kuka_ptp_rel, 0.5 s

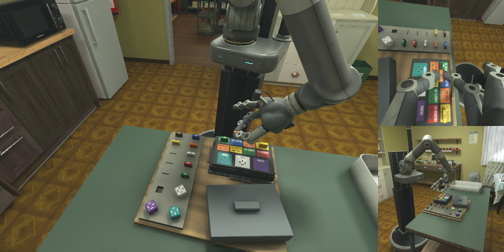R joints -12 48 42 115 -89 94 -133, 427 177 136, 13 -64 -76, -95 -29 8, 2, tips 0 -14 175, 30 104 173, 0 12 178, -30 95 176. Torso joints 837. Base. Camera 898 282 580, -61 -41 -68, -54 84 -1

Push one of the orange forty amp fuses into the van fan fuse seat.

PTP_REL {A1 -6.23, A2 4.41, A3 -0.07, A4 -2.92, A5 0.23, A6 1.66, A7 4.28}
GRIP(0.0)
SET_index({index_x 0.0, index_y -2.8, index_z 1.4})
SET_torso({t1 -1.2})
